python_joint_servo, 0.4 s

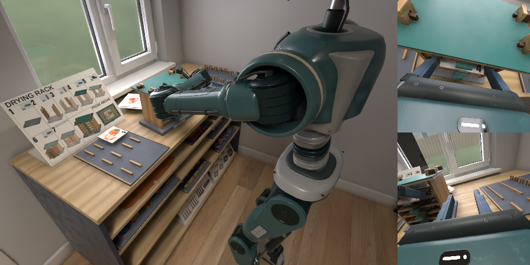R joints 31 50 -71 109 127 57 107, 540 -208 166, 100 4 0, 4 -100 0, 46. L joints 72 11 -93 85 21 -76 -92, 600 -7 167, 78 3 -62, 4 -100 0, 106. Torso joints 478. Base. Camera -99 638 654, 52 -60 -60, -76 -64 -2
right.servo_j([0.546, 0.865, -1.235, 1.896, 2.222, 0.996, 1.867])
right.gripper.move(0.046)
left.servo_j([1.264, 0.194, -1.615, 1.485, 0.367, -1.322, -1.606])
left.gripper.move(0.106)
torso.move(0.478)
base.move(0.000, 0.000, 0.000)

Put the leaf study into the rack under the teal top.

right.servo_j([0.547, 0.856, -1.235, 1.894, 2.224, 0.999, 1.860])
left.servo_j([1.255, 0.223, -1.621, 1.597, 0.349, -1.397, -1.568])
